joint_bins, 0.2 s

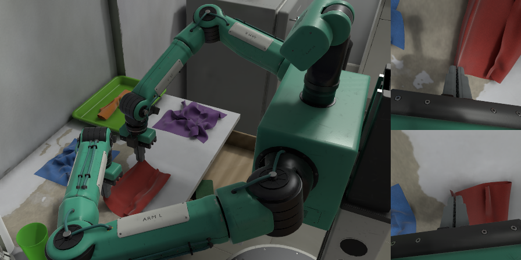R joints 103 15 -119 95 -79 64 -16, 570 -23 800, 0 0 -100, -100 1 0, 2. L joints 79 38 -87 101 80 -87 -27, 585 159 801, 1 0 -100, -100 0 -1, 2. Torso joints 537. Base. Camera 14 796 1692, 31 -72 -62, -91 -40 1

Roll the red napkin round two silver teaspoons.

136 130 128 140 124 127 138 8 131 133 131 139 128 126 134 8 128 128 128 128
